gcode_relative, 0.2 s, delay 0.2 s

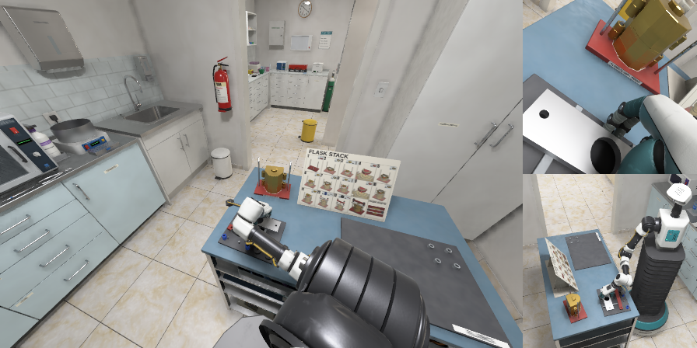R 378 -459 885, 0 0 -100, 30 -95 0, 50, tips 15 14 125, 24 79 125, 7 79 125, -10 40 60, -21 39 54. Base. Head -51 38. Camera 45 -72 1558, 50 -61 -62, -77 -63 0

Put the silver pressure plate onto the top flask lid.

G91 G1 X7.5 Y-22.3 Z33.6 A0.1 B0.0 C1.2 S35.0
M100 (ring) 0.1 0.8 -1.0
